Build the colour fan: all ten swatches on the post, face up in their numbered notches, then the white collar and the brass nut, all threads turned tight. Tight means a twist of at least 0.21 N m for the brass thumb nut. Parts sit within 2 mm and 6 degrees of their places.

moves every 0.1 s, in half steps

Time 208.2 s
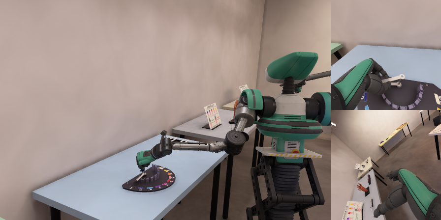C512 R714551743460534585592512538096t515488623i521606624m504606625r487607622l472604602e773515641 L480648597498583556600504497001t515465624i516442626m507456569r490459561l478461556e587606579

hold
hold
L500500500
hold
hold
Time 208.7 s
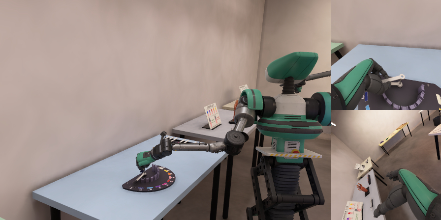C512 R714551743460534585592512538096t515488623i521606624m504606625r487607622l472604602e773515641 L479648596498583556600504498001t515465624i516442626m507456569r490459561l478461556e587606579

hold
hold
L498506501496496497500
L499514503495492496500
L499516503
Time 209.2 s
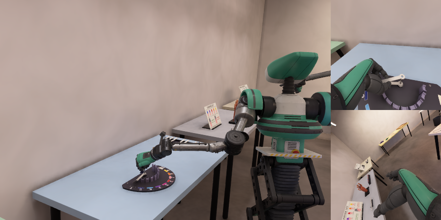C512 R714551743460534585592512538096t515488623i521606624m504606625r487607622l472604602e773515641 L479650597497584554600502501001t515465624i516442626m507456569r490459561l478461556e587606579

L500514500499498498500
L498510501
L497510504
L499510503
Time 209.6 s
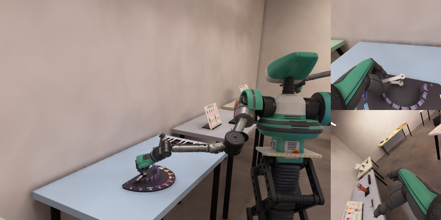C512 R714551743460534585592512538096t515488623i521606624m504606625r487607622l472604602e773515641 L479653597498584554600502501001t515465624i516442626m507456569r490459561l478461556e587606580

L500510500
hold
L500502500
hold
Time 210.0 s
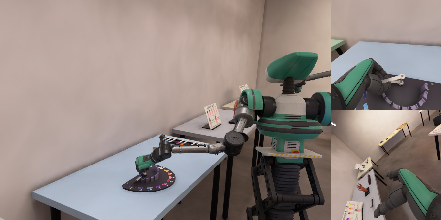C512 R714551743460534585592512538096t515488623i521606624m504606625r487607622l472604602e773515641 L479654597498584554600502501001t515465624i516442626m507456569r490459561l478461556e587607580

hold
L500500500
hold
hold
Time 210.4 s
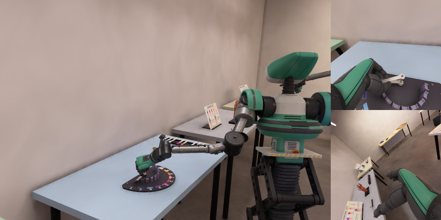C512 R714551743460534585592512538096t515488623i521606624m504606625r487607622l472604602e773515641 L479654597498584554600502501001t515465624i516442626m507456569r490459561l478461556e587607580

L502510499499498503500
L502518499501498506500
L503526501502500508500
L502526499501500506500
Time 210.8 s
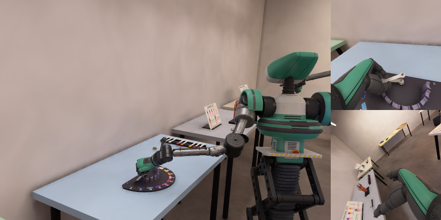C512 R714551743460534585592512538096t515488623i521606624m504606625r487607622l472604602e773515641 L479658597494584554600506502001t515465624i516442626m507456569r490459561l478461556e588610581

L502526499500500504500
L502520499
L502516499499498503500
L500510500t501497499i500502499
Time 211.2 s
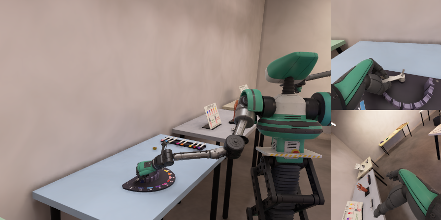C512 R714551743460534585592512538096t515488623i521606624m504606625r487607622l472604602e773515641 L479662597492584554600508502001t516465624i516442626m507456569r490459561l478461556e589612583

L500506500500500500500t500499500i500501500
Lt500501500i500499500
Lt500502500i500499500
Lt500502500i500498500
